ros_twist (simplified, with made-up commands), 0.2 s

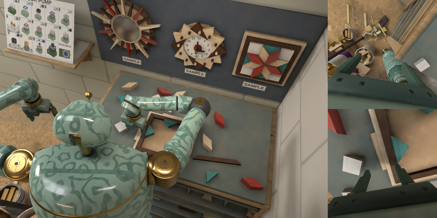R 392 -95 84, 0 0 -100, -36 -93 0, 67. L 392 325 171, 0 0 -100, 0 -100 0, 110. Base. Camera -289 -239 1136, 61 1 -79, 2 -100 1

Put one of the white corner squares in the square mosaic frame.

right_twist: {linear: {x: -0.047, y: 0.217, z: -0.002}, angular: {x: -0.02, y: 0.00, z: -0.23}}
right_gripper: {position: 0.067}
left_twist: {linear: {x: 0.035, y: 0.040, z: -0.057}, angular: {x: 0.00, y: 0.00, z: 0.00}}
left_gripper: {position: 0.110}
cmd_vel: {linear: {x: 0.000, y: 0.000}, angular: {z: 0.00}}
